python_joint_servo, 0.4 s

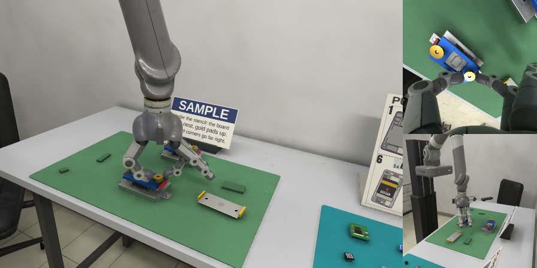R joints 18 51 -4 114 6 18 8, 495 -175 872, 0 0 -100, 72 -69 1, 21, tips 0 -24 158, 30 122 159, 0 21 160, -30 124 157. Torso joints 915. Camera 59 -571 1254, 77 49 -41, 56 -83 6
arm.servo_j([0.322, 0.881, -0.068, 1.988, 0.111, 0.315, 0.132])
arm.gripper.move(0.021)
arm.move_thumb(0.000, -0.024, 0.158)
arm.move_index(0.030, 0.122, 0.159)
arm.move_middle(0.000, 0.021, 0.160)
arm.move_ring(-0.030, 0.124, 0.157)
torso.move(0.915)

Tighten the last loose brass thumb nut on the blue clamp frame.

arm.servo_j([0.318, 0.882, -0.072, 1.987, 0.123, 0.317, 0.148])
arm.gripper.move(0.003)
arm.move_thumb(0.000, -0.019, 0.158)
arm.move_index(0.030, 0.124, 0.157)
arm.move_middle(0.000, 0.017, 0.160)
